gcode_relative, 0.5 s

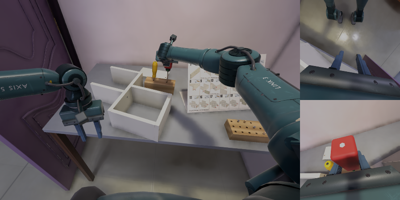R 753 -406 216, 66 -48 -57, -58 -82 2, 42. L 430 49 177, -19 3 -98, 15 99 0, 40. Base. Head -22 42. Camera 107 -31 580, 69 -28 -67, -37 -93 0

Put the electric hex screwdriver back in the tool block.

T1 G91 G1 X-2.3 Y2.5 Z-0.6 A0.0 B0.0 C0.0 S31.8
